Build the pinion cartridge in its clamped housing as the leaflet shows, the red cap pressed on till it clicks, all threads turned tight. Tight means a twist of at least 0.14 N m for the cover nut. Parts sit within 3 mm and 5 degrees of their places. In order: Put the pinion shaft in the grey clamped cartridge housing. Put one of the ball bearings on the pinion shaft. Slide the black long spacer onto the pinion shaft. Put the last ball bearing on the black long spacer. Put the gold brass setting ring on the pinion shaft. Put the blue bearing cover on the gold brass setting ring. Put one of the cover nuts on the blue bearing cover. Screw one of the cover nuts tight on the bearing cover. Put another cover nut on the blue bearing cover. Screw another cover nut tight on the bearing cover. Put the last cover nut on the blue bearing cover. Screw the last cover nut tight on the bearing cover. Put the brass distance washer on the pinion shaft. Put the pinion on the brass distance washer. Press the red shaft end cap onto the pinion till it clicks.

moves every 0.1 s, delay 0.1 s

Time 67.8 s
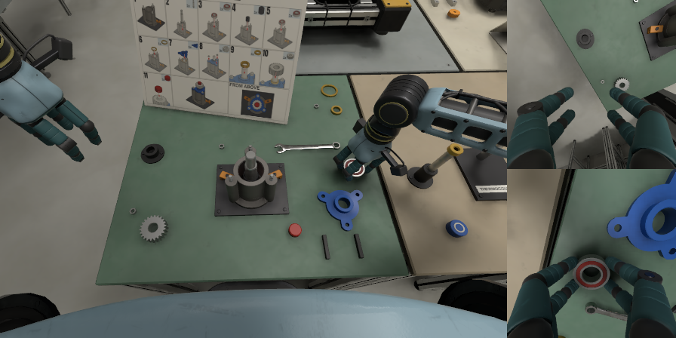C561 R562631323500600500409500459036t519474630i519527631m481526631r481474631e616559272 L425581308500600500588500452048t519532631i519468631m481468631r481532631e374543252

R500469499i500491498
R500469499
R500477500t500506499i500490498m500490498r500510498
Ri500489497m500489497
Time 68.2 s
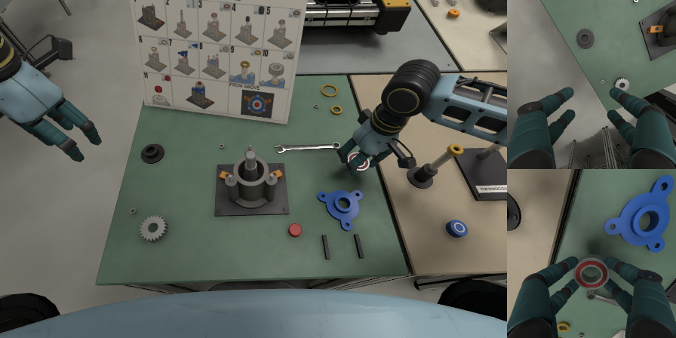C561 R562623323500600501409500459036t519474630i519526630m481525631r481474630e617556271 L425581308500600500588500452048t519532631i519468631m481468631r481532631e374543252

R500495499
Rt499507498
Rr500511497
hold
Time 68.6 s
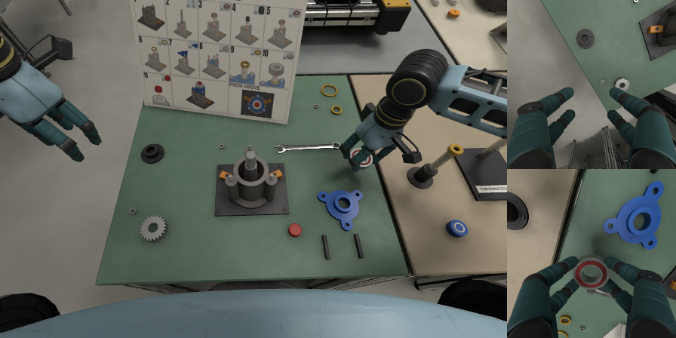C561 R562620323500600500409500459035t519474630i519526630m481525630r481474631e617556271 L425581308500600500588500452048t519532631i519468631m481468631r481532631e374543252

R499493499
R498483499
R490470497
R477459494500499500500e493488513
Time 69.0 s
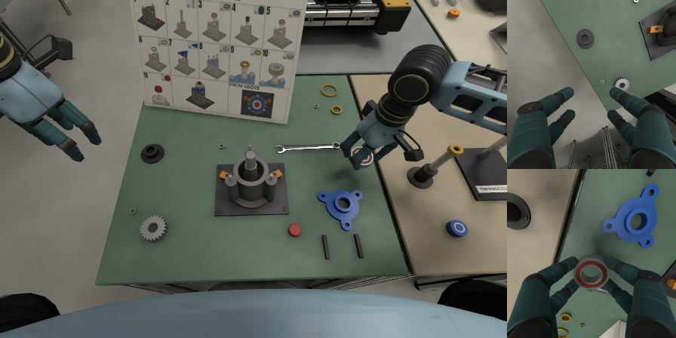C561 R561617323500600500409500459035t519474630i519526630m481525630r481474631e617555271 L425581308500600500588500452048t519532631i519468631m481468631r481532631e374543252

R460455491500498501500e486487523
R445459488499497500500
R435466486499496500500
R430469484499496500500
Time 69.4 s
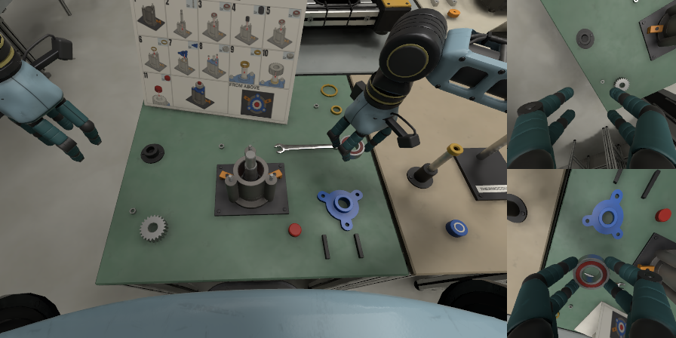C561 R548603320500600500410500457035t519474630i519526630m481525630r481475631e614551277 L425581308500600500588500452048t519532631i519468631m481468631r481532631e374543253

R429471484500495501500
R428471483500495501500
R428471483500495501500e443484538
R429472483500496501500
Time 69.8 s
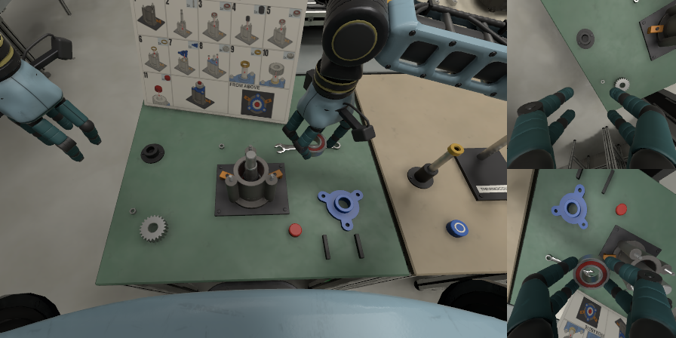C561 R525593315500600500412500452035t519474630i519526630m481525630r481475631e599549291 L425581308500600500588500452048t519532631i519468631m481468631r481532631e375543252

R434475484500496501500
R442481486500497501500
R456492489
R472505493500498501500
